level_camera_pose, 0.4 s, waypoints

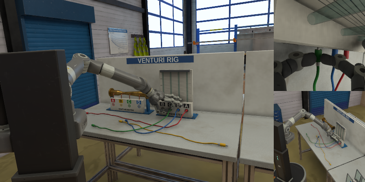R 199 420 1363, 69 71 12, 71 -64 -30, 7, tips 0 -18 158, 30 95 176, 0 12 161, -30 94 176. Base. Camera 479, -1 20 98, 100 6 0
R550605591569571512571436470007t500500500i500500500m500500500r500500500 B500500500

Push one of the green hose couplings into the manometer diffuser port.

R550605592569571512571436470000t500518488i500499499m500474482r500498500
